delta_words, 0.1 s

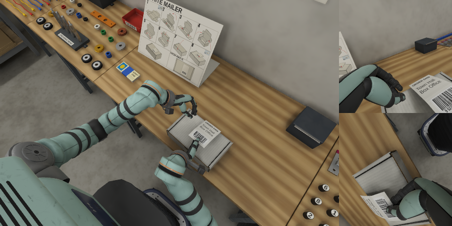R 45 711 255, 52 14 84, -10 99 -10, 0, tips 12 32 104, 18 40 105, 4 41 105. L 31 691 358, 37 85 -38, -72 0 -70, 4, tips 13 -31 104, 17 -48 106, 3 -48 105. Base. Camera 1678, -7 88 47, 100 8 0

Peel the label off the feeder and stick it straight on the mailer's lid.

R down 9 tipnear 3 tipleft 3t501513495i499491497m500496498 L right 30 down 11 near 31 tipaway 0 open 1t500500500i500500500m500500500 B500500500
